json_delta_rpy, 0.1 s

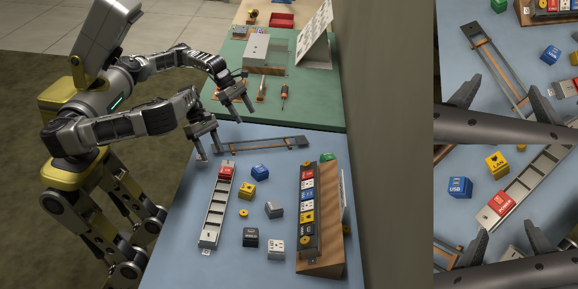R 419 48 901, 46 -27 -84, -51 -86 0, 61. L 492 251 946, 60 -23 -76, -35 -93 0, 79. Base. Camera 704 -1039 1747, -19 79 -58, 97 25 1

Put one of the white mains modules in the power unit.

{"right": {"position": {"x": -9.2, "y": 6.1, "z": -1.3}, "rotation": {"roll": -0.3, "pitch": -1.8, "yaw": 9.0}, "grip": 0.58}}
